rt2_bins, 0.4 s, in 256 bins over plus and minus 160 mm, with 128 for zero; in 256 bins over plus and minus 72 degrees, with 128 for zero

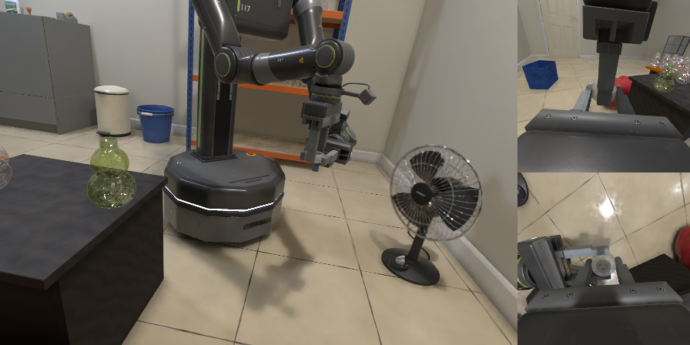R 581 -135 145, -1 0 -100, 34 -94 -1, 41. L 581 -135 137, 34 -94 -4, -94 -34 0, 41. Camera 985 -634 326, -72 60 -36, 60 79 11

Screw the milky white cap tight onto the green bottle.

0 128 128 128 128 128 128 182 128 128 128 128 128 128 103
